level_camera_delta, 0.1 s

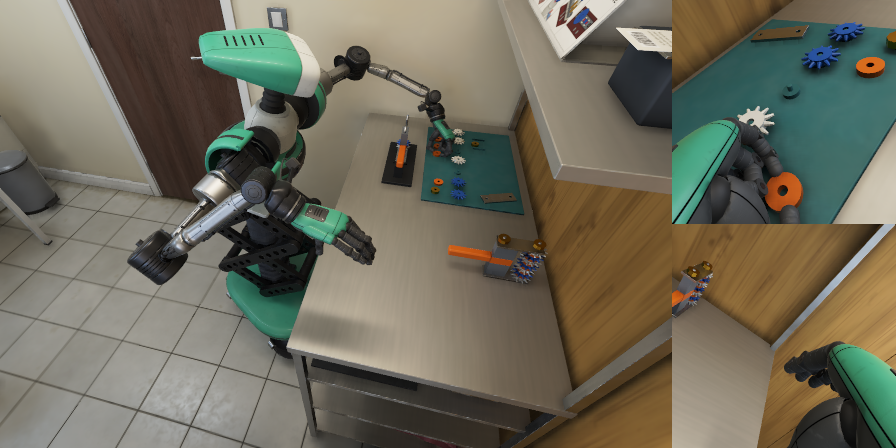R 12 558 470, 30 95 -9, 91 -31 -27, 96, tips 15 -12 123, 21 106 124, 4 106 125, -13 107 122, -28 104 102. L 398 810 1177, -21 95 -24, -72 1 69, 15, tips 17 -25 106, 18 -66 107, 6 -44 70, -10 -40 62, -21 -39 56. Base. Camera 815, -1 71 70, 100 1 0

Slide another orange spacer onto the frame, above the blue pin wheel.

R500500500t500500500 L500501500500500500498t500499499i501504499m500500497r500499498l500499498 B500500500
